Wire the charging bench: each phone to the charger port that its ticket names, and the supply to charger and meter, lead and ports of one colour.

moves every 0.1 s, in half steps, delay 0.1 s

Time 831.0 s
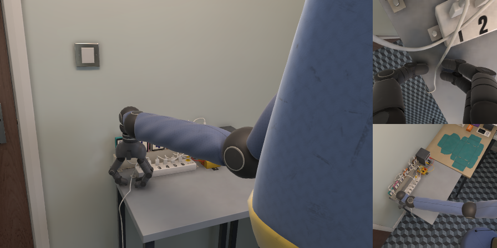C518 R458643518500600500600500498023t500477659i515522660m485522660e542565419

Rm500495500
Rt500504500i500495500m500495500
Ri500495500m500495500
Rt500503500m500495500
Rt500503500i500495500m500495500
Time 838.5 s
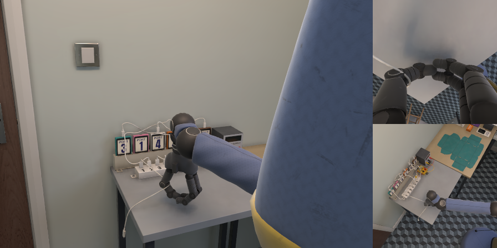C518 R506637483500600500591500458000t500493657i515504659m485504659e593591391

R546500499502490499500
R547502504500488500500
R547500508500484500500
R546500509500484500500
R541500510501486502500
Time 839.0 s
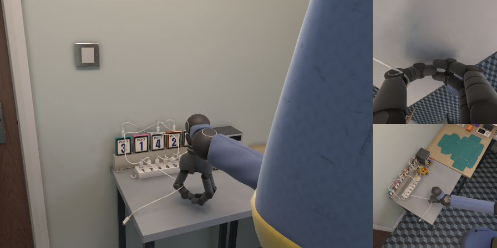C518 R518637485500600500595500468000t500493657i515504659m485504659e599592388

R533500508501488502500
R523500505502490499500
R517500503502494499500
hold
hold
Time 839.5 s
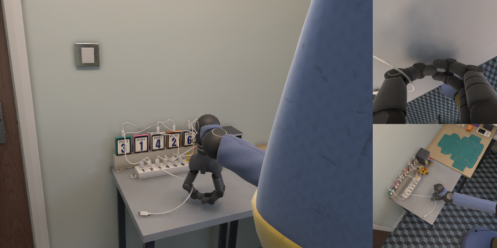C518 R524638487500600500597500475000t500493657i515504659m485504659e600592386

hold
hold
hold
hold
R500496497
